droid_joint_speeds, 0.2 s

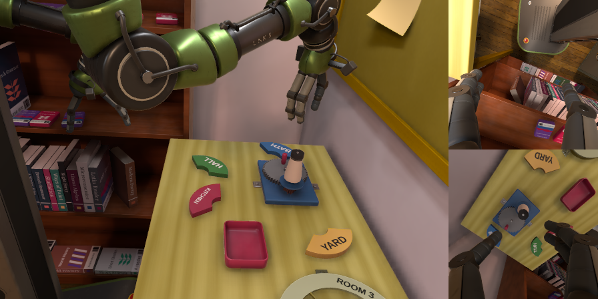R joints -18 12 96 10 -70 165, 566 -43 1044, -1 -1 -100, -84 -54 1, 70, tips 0 -44 146, 12 42 147, -12 42 147. L joints 0 -46 121 0 -109 0, 106 221 913, 10 0 -100, -100 0 -10, 126, tips 0 75 145, 12 -74 147, -12 -74 147. Torso joints 815. Camera 174 -643 1339, 28 81 -51, 96 -28 7

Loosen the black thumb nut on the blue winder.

[0.01, -0.06, -0.22, 0.02, 0.28, -0.06, 0.58, 0.000, 0.050, 0.003, 0.000, -0.052, 0.000, 0.000, -0.052, 0.000, 0.00, 0.00, 0.00, 0.00, 0.00, 0.00, 0.00, 0.000, 0.000, 0.000, 0.000, 0.000, 0.000, 0.000, 0.000, 0.000, 0.000]
